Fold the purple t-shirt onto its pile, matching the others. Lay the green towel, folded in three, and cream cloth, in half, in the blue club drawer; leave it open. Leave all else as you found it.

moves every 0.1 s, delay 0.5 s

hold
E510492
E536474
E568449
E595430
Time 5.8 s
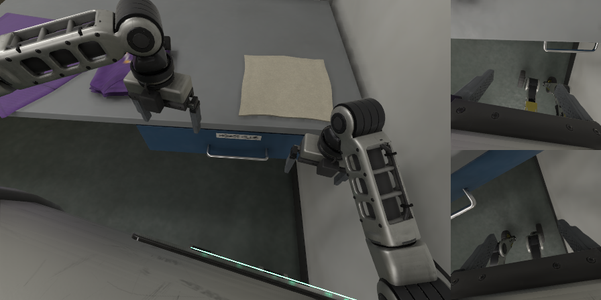C558 R553621308500600500596500473110e569592243 L469594327500600500596500473110e401547304 E516559

E605422
E593431
E563453
hold
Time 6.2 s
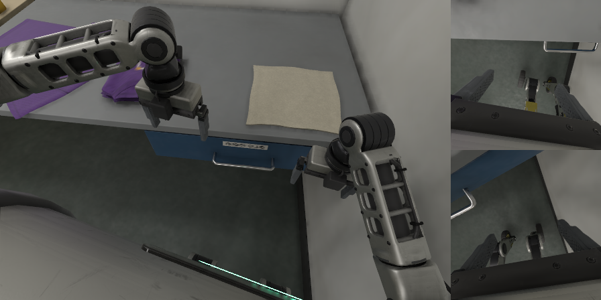C553 R562623299500600500592500461110e570594232 L481596328500600500592500461110e411549314 E523554

hold
hold
hold
hold
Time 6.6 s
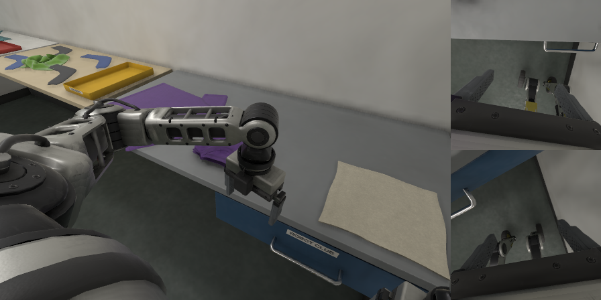C537 R582628268500600500572500430110e565600203 L517602325500600500572500430110e447555337 E544538

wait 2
R500496500e500497500 L500497500e500497500
R500489500e500489500 L500489500e500489500
R500482500e500482500 L500481500e500481500
R500476500e501479501 L500476500e500478500
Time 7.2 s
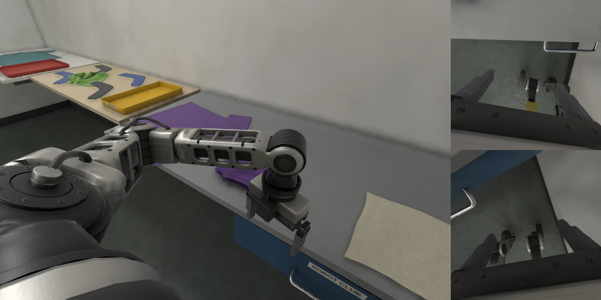C534 R585630261500600500566500425110e563601197 L525603322500600500566500425110e455556340 E549534

R500474500e504478501 L500474500e501478501
R500476500e503478500 L500476500e501479500
R500479500e500479500 L500479500e500479500
R500481500e497480501 L500481500e500479500
R500483500e497480500 L500483500e500480500
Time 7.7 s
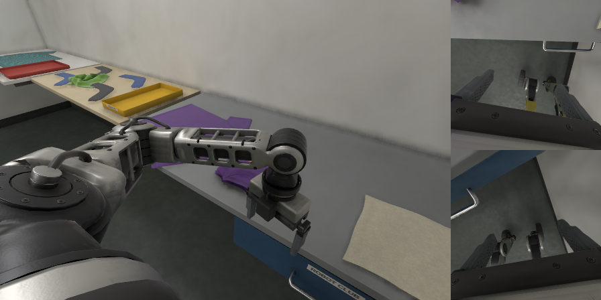C534 R585629261500600500566500425110e563601197 L525602322500600500566500425110e455556340 E549534

R500489500e498483498 L500489500e499485499
hold
L500500500
hold
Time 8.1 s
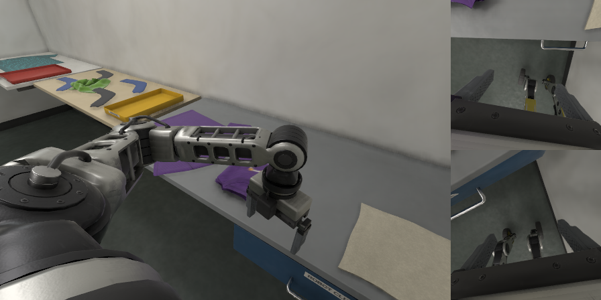C534 R585628261500600500566500425110e564600198 L525601322500600500566500425110e455555340 E549534

hold
hold
B500500502
B502500508
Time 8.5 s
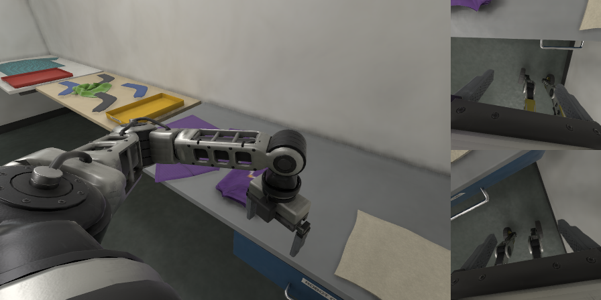C534 R585630261500600500566500425110e563601197 L525603322500600500566500425110e455556340 E549534

B505500517
B507500527
B510500536
L499500500 B512501544
R500500501 B514501552
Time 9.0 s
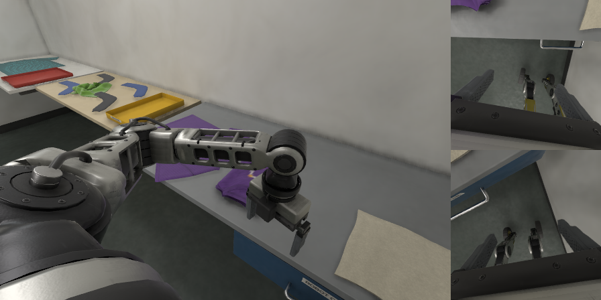C534 R585630261500600500566500425110e564601198 L525603322500600500566500425110e455556340 E549534

L499500501 B515501559
B517501566
B519501571
B520501575
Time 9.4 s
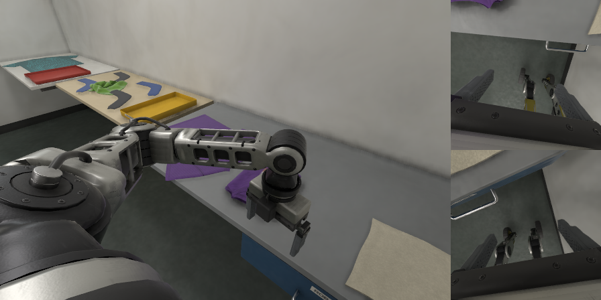C534 R585630261500600500566500425110e564601199 L525603322500600500566500425110e453556340 E549534

B521501578
R499500500 B521502580
B521502581
B521502581
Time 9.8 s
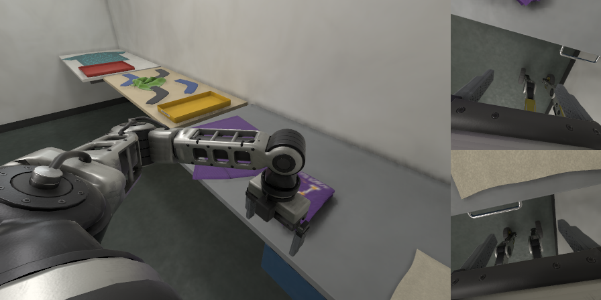C534 R585630261500600500566500425110e565601200 L524603323500600500566500425110e452556340 E549534

B521501580
B520501577
B519501573
B518501568
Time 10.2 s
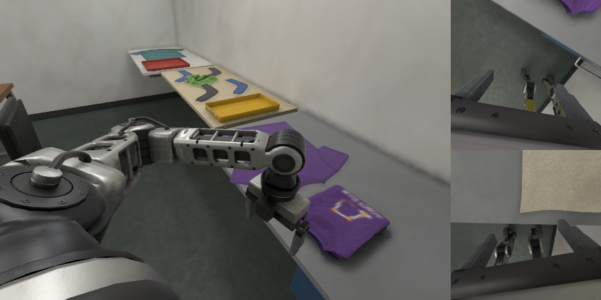C534 R584630261500600500566500425110e565601201 L524603322500600500566500425110e452556339 E549534

B517501563
B515501556
B513501548
B511501540
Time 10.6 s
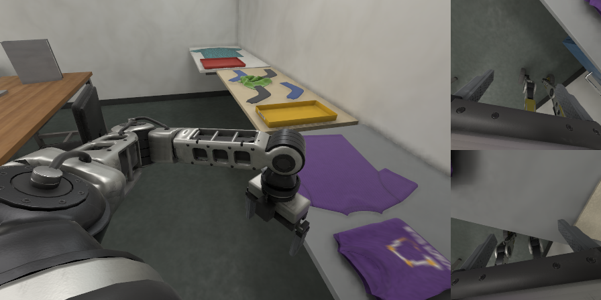C534 R584630261500600500566500425110e564601200 L524603322500600500566500425110e452556339 E549534

B508500532
R501500499 B505500523
L501500499 B503500513
hold
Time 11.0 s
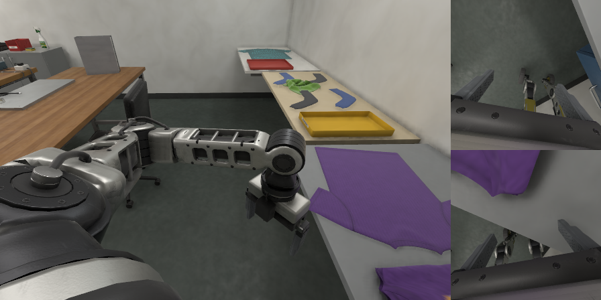C534 R584630261500600500566500425110e563601197 L524603322500600500566500425110e455556340 E549534

hold
hold
hold
hold
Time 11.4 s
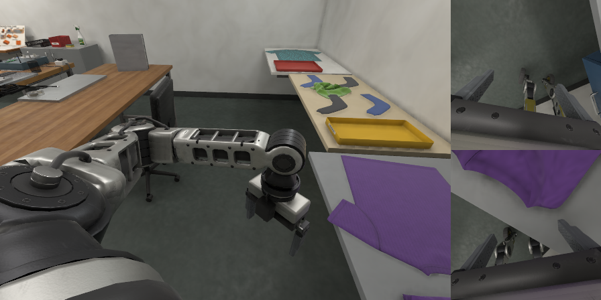C534 R585630261500600500566500425110e563601197 L524603322500600500566500425110e455556340 E549534

E495501
E476504
E445508
E410514
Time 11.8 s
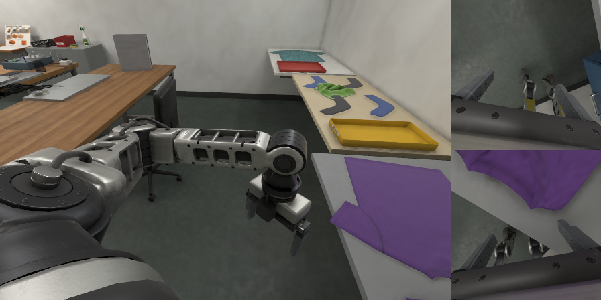C534 R585630261500600500566500425110e563601197 L525603322500600500566500425110e455556340 E549534

E382518
E367521
E366521
E380519
E408515
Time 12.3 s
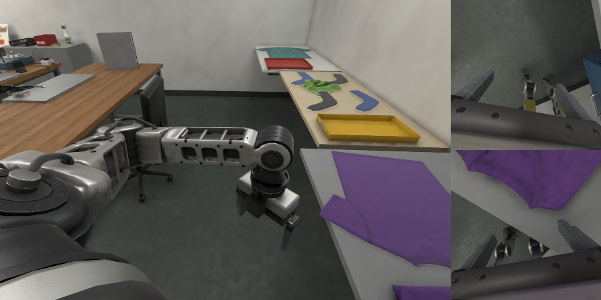C535 R581629269500600500573500431110e566601203 L516603324500600500573500431110e445556336 E544535

E444509
hold
hold
hold
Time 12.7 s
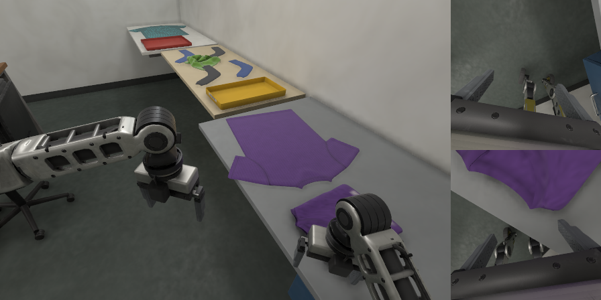C540 R549627305500600500597500478110e569599241 L465601320500600500597500478110e398554294 E513540

hold
hold
hold
R517491496e532492508
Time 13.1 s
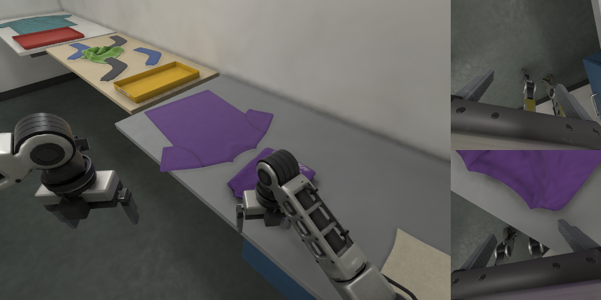C543 R523626317500600500600500509110e561598262 L438600305500600500600500509110e382553259 E495543

R535482492e558484511
R543478490e561480507
R542478489e552479500
R541478489e550476497
R542478489e552470496
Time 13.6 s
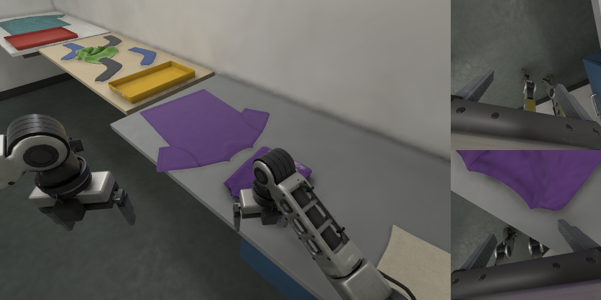C543 R522626317499600500599501510110e561598263 L437600304500600500599500510110e382553258 E494543

R542478490e553462495
R541478490e553454492
R541478490e551446488
R541478490e544444483
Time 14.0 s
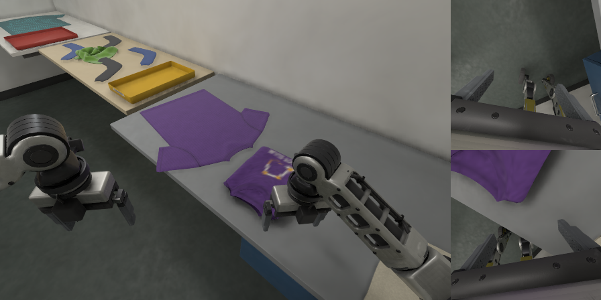C543 R542616313500600501599500510110e590587265 L437600305500600500599500510110e382553258 E494543

R542478490e536446477
R539480490e529447475
R523487494
R508495498
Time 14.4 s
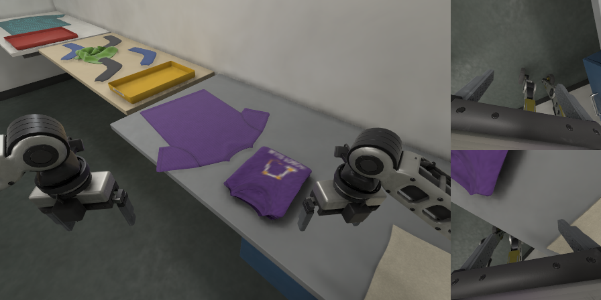C543 R560606308500600500599500510110e613568262 L437600305500600500599500510110e382553258 E494543

hold
hold
R500501500
B501500505
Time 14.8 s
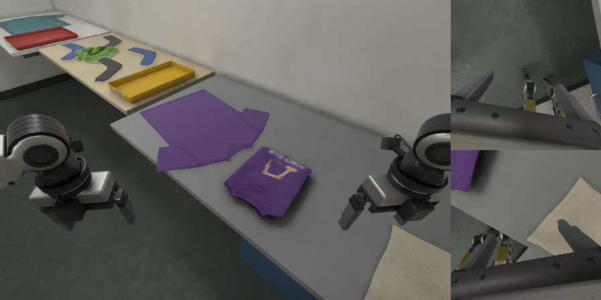C543 R575598305500600500599500510110e624550254 L437600305500600500599500510110e382553258 E494543

B502500515
B504500526
R499500501 B506500536
L499500500 B507500545
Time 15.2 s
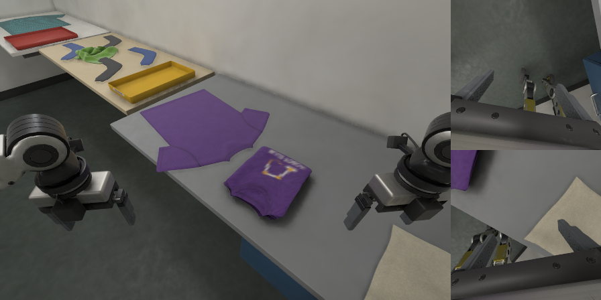C543 R575598305500600500599500510110e625546253 L437600305500600500599500510110e382553258 E494543

B509501554
L499500499 B510501562
B511501568
B511500573
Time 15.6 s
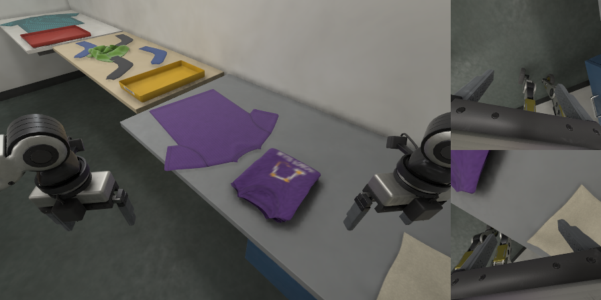C543 R575598305500600500599500510110e626547251 L437600305500600500599500510110e383553260 E494543

B512501577
R499500500 B513501579
B513501580
B513501579
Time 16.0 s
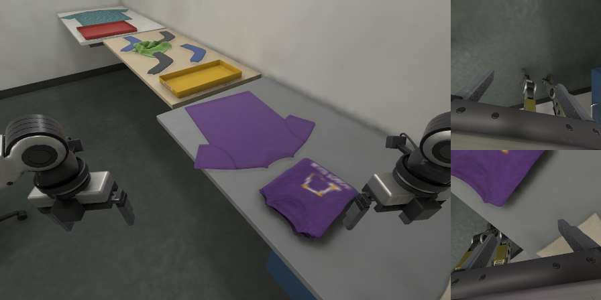C543 R575598305500600500599500510110e625547253 L436600304500600500599500510110e382553258 E494543

B512501577
B511501573
B511501568
B510500561
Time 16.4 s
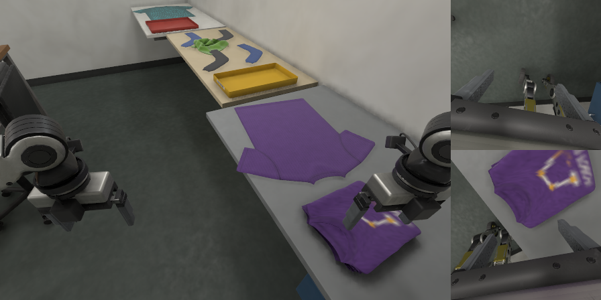C543 R575598305500600500599500510110e625548253 L437600304500600500599500510110e382553258 E494543

B508500554
R501500500 B507500545
B506500536
B504500526
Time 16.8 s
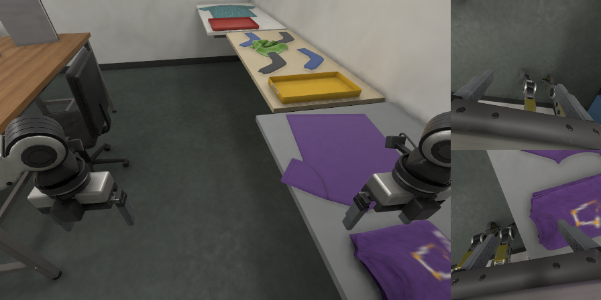C543 R575598305500600500599500510110e625548253 L437600304500600500599500510110e382553258 E494543

R501500500 L501500501 B502500516
R501499499 B502500506
R501500499 L501500500 B505500500
B512500499
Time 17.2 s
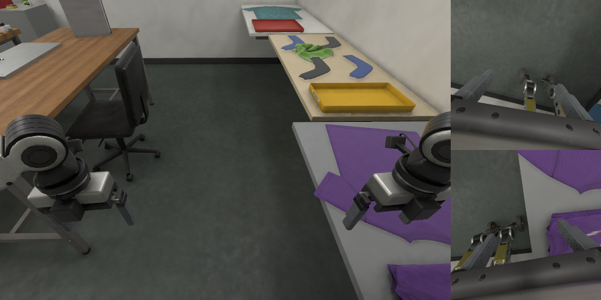C543 R575598305500600500599500510110e626548251 L437600304500600500599500510110e382553259 E494543

B520500500
B528500500
B535500500
B542500500
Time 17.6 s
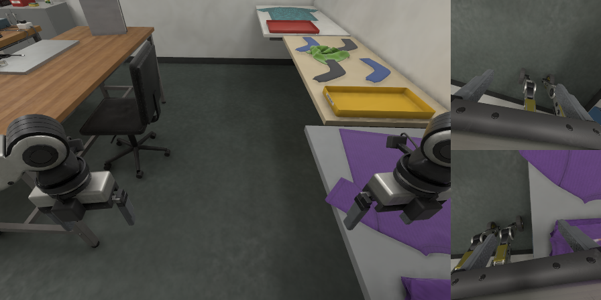C543 R575598305500600500599500510110e625547253 L437600305500600500599500510110e382553258 E494543

B548500501
B554500501
B558500500
B562500500
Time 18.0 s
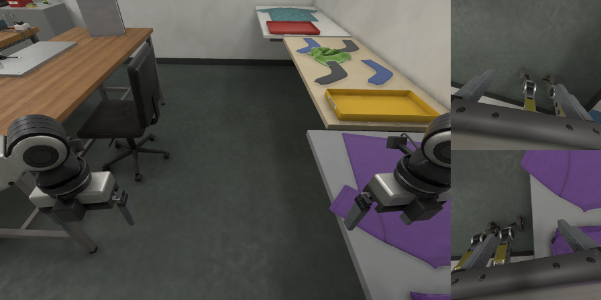C543 R575598305500600500599500510110e625547253 L437600305500600500599500510110e382553258 E494543

B566500500
B569500500
B570500500
B571500500
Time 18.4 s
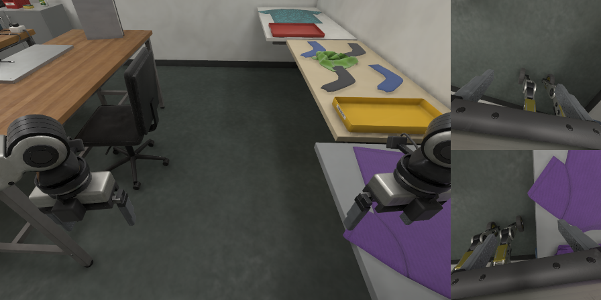C543 R575598305500600500599500510110e625547253 L437600305500600500599500510110e382553258 E494543

B571500501
B571500501
B570500500
B568500500
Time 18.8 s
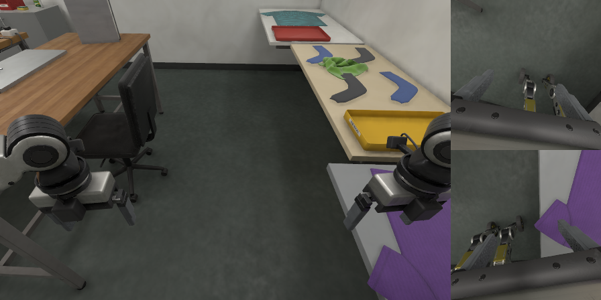C543 R575598305500600500599500510110e625547253 L437600304500600500599500510110e382553258 E494543

B564500500
B560500500
B555500500
B550500500
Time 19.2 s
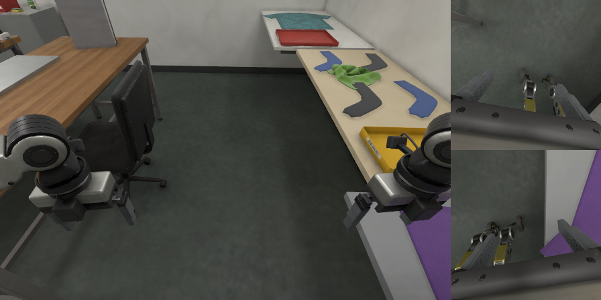C543 R575598305500600500599500510110e625547253 L437600304500600500599500510110e382553258 E494543

B544500500
B538500500
B531500500
B524500500
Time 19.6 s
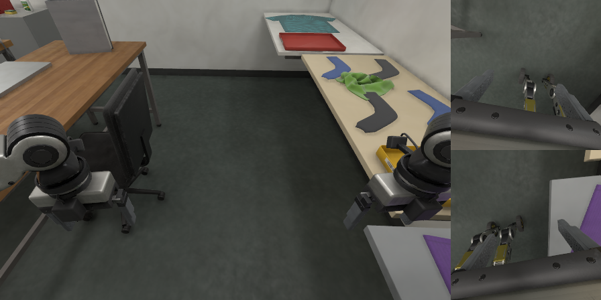C543 R575598305500600500599500510110e626547250 L437600304500600500599500510110e382553255 E494543

B516500500
B509500501
B503500499
B500500494
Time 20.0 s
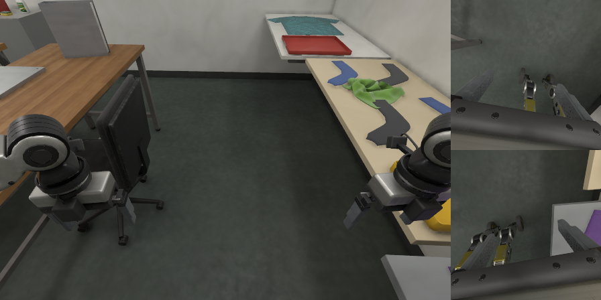C543 R575598305500600500599500510110e625547252 L437600304500600500599500510110e382553258 E494543

B500500488
B502500482
B503500476
R500500500 B504500469
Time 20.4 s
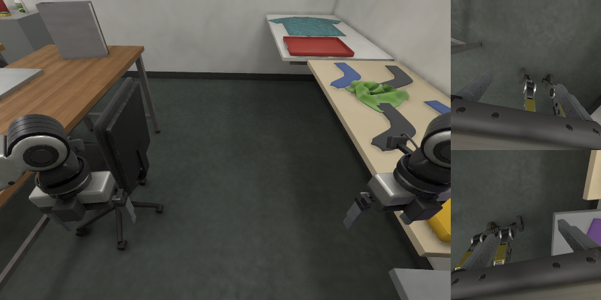C543 R575598305500600500599500510110e625547252 L437600304500600500599500510110e382553258 E494543

L501500500 B504500463
B504500458
R501500500 B505500453
B506500447
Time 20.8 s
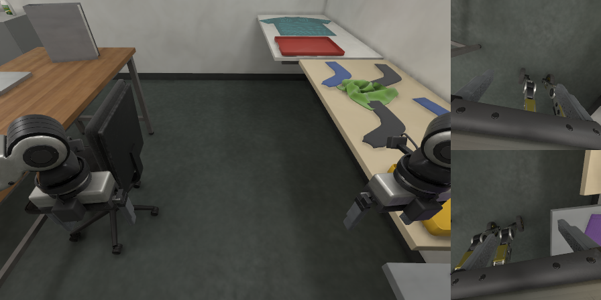C543 R575598305500600500599500510110e625547254 L437600304500600500599500510110e382553257 E494543

L500500501 B506500442
B506500438
B506499434
R500500499 B507499430
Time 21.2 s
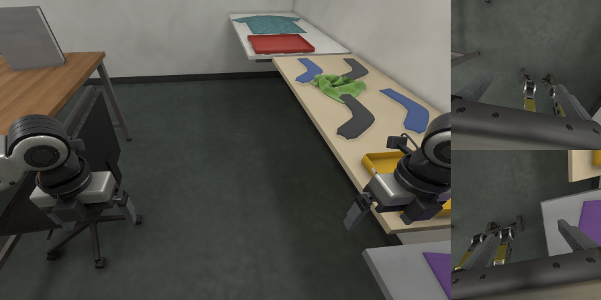C543 R575598305500600500599500510110e625547255 L437600305500600500599500510110e382553256 E494543

B507500426
B507500423
L500500500 B508499421
B508499419
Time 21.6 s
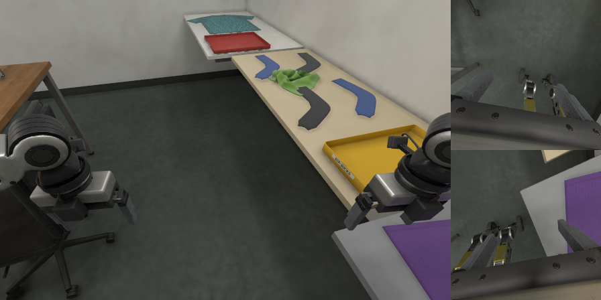C543 R575598305500600500599500510110e625546255 L437600305500600500599500510110e381553255 E494543

B508499417
B508500416
B509500415
B509499415
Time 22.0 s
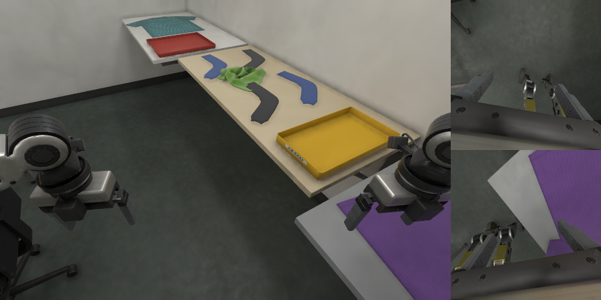C543 R575598305500600500599500510110e626546252 L437600305500600500599500510110e382553259 E494543

B508499415
B508499416
B508500417
R500500500 L500500500 B508500418
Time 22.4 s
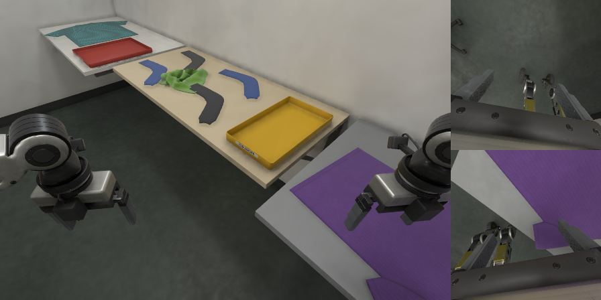C543 R575598304500600500599500510110e625546256 L437600305500600500599500510110e381553254 E494543

B508499420
B508499423
B507499426
B507500429
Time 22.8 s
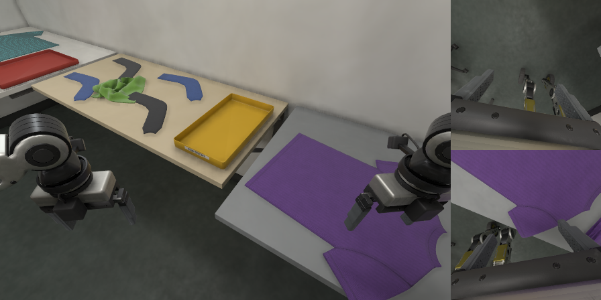C543 R575598305500600500599500510110e625546256 L437600305500600500599500510110e381553255 E494543

B507500433
B506500437
B505499441
B505499446
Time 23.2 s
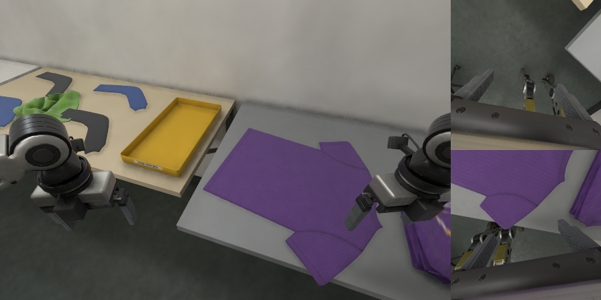C543 R575598304500600500599500510110e625546255 L437600305500600500599500510110e381553255 E494543

R500500500 B505500452
L499500500 B505500457
B504500462
R500500500 B503500468
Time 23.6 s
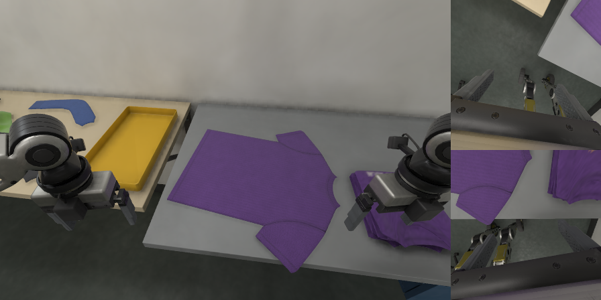C543 R576598304500600500599500510110e625546255 L437600305500600500599500510110e382553256 E494543

L500500499 B502500474
B502500480
B501500487
R499500501 B501500493
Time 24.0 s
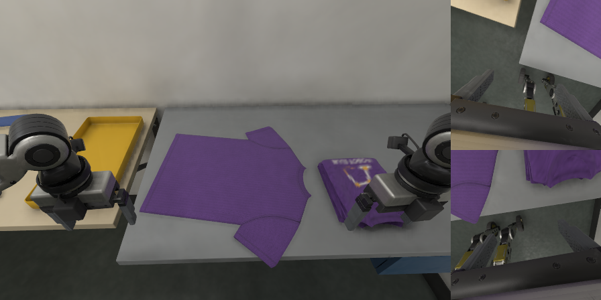C543 R575598304500600500599500510110e626546252 L437600305500600500599500510110e382553259 E494543

hold
L499500500
hold
hold
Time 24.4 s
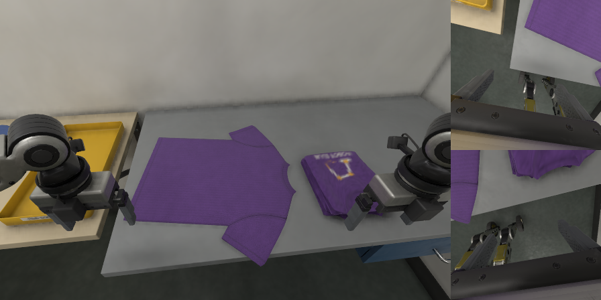C543 R575598305500600500599500510110e625546252 L437600305500600500599500510110e382553258 E494543

hold
E501501
E510510
E521521
